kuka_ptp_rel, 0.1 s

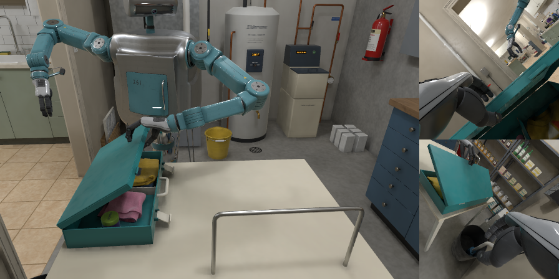R joints 45 109 -57 133 98 -33 -11, 334 -359 1043, 0 1 -100, 82 57 1, 34, tips 15 23 124, 21 71 125, 4 71 126. L joints 48 60 -62 112 128 -24 -68, 440 113 1022, 21 -57 -79, -28 74 -61, 38, tips 15 -20 125, 21 -74 125, 4 -74 125. Torso joints 367. Base. Camera 1232 596 1477, -86 -23 -45, -27 96 1

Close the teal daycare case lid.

R: GRIP(33.9)
L: PTP_REL {A1 -3.74, A2 -0.51, A3 2.97, A4 -1.24, A5 2.86, A6 -1.32, A7 -4.41}
L: GRIP(36.2)
